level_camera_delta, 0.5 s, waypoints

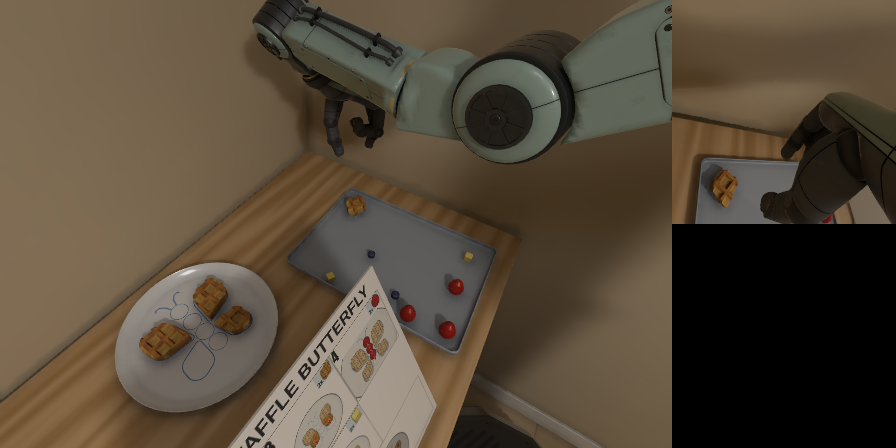R 44 394 578, 5 99 -12, 91 0 42, 29, tips 20 23 149, 20 90 150, 8 52 89, -13 48 79. Base. Camera 593, 1 74 67, 100 -2 0

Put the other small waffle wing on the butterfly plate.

R513641502497510499499t500500500i500499500m500500500r500501499 B500500500
